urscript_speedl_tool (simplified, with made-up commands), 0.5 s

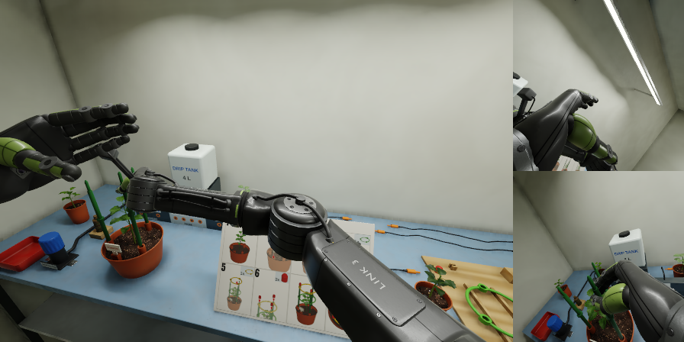R -367 287 501, -84 49 23, 19 -12 97, 7, tips 15 37 124, 21 59 126, 4 59 125, -10 40 67, -21 39 60. L -187 70 242, 100 -7 -2, 1 34 -94, 96, tips 15 12 123, 21 -106 124, 4 -106 125, -13 -107 122, -28 -104 102. Base. Head -18 25. Camera 1450, 0 43 90, 100 0 0

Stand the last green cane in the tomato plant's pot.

right: speedl(in_tool([-0.053, -0.006, 0.029, -0.01, 0.00, -0.01]), a=5)
right: rq_move(255)
right: set_thumb([0.000, 0.000, 0.000])
right: set_index([0.000, 0.000, 0.000])
right: set_middle([0.000, 0.000, 0.000])
right: set_ring([0.000, 0.000, 0.000])
right: set_little([0.000, 0.000, 0.000])
left: speedl(in_tool([0.000, 0.000, 0.000, 0.00, 0.00, 0.00]), a=5)
left: rq_move(0)
left: set_thumb([0.000, 0.000, 0.000])
left: set_index([0.000, 0.000, 0.000])
left: set_middle([0.000, 0.000, 0.000])
left: set_ring([0.000, 0.000, 0.000])
left: set_little([0.000, 0.000, 0.000])
set_base([0.000, 0.000, 0.000])
set_head([0.00, 0.00])
